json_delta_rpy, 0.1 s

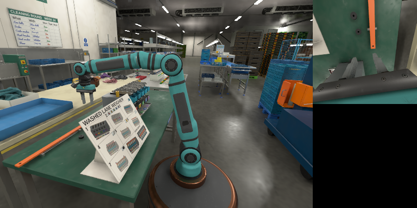R 321 655 186, 0 0 -100, 38 92 0, 46. Base. Camera -708 437 531, 91 -23 -34, -24 -97 2

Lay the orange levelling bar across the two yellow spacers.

{"arm": {"position": {"x": -15.9, "y": 14.5, "z": -10.7}, "rotation": {"roll": 0.1, "pitch": 0.0, "yaw": -0.9}}}
